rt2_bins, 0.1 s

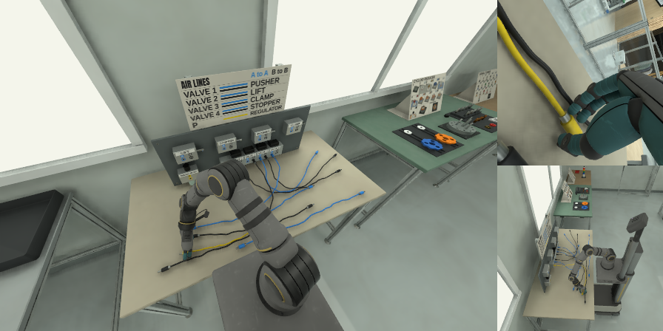R 317 274 14, -2 33 -95, -98 20 9, 23, tips 13 22 104, 20 57 106, 6 57 105. Base. Camera 14 127 759, 64 -28 -72, -40 -92 0

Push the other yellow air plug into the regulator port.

0 128 128 128 128 128 128 186 127 129 128 128 127 128 128 127 128 128 128 128
